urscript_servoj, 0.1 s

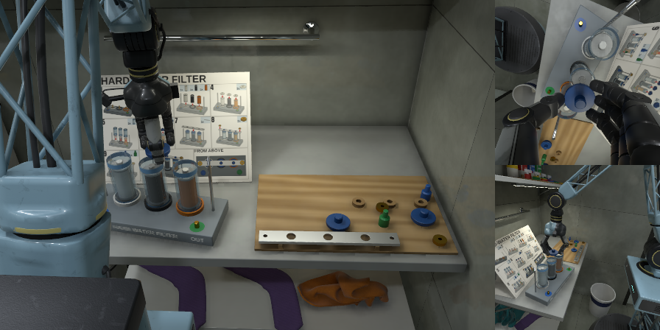R joints 7 17 12 117 -5 45 -7, 613 33 209, 3 0 -100, 97 26 3, 52, tips 0 -35 175, 30 30 177, 0 41 179, -30 28 177. Torso joints 466. Base. Camera -258 -245 780, 81 7 -58, 6 -100 -3
servoj([0.1209, 0.2934, 0.2109, 2.0443, -0.0954, 0.7847, -0.1150])
rq_move(167)
set_thumb([0.000, -0.035, 0.175])
set_index([0.030, 0.030, 0.177])
set_middle([0.000, 0.041, 0.179])
set_ring([-0.030, 0.028, 0.177])
set_torso([0.466])
set_base([0.000, 0.000, 0.0000])

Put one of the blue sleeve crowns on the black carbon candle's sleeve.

servoj([0.0848, 0.3118, 0.2071, 2.0489, -0.0958, 0.7567, -0.0356])
rq_move(192)
set_thumb([0.000, -0.026, 0.173])
set_index([0.030, 0.029, 0.177])
set_middle([0.000, 0.027, 0.176])
set_base([0.000, 0.000, 0.0006])
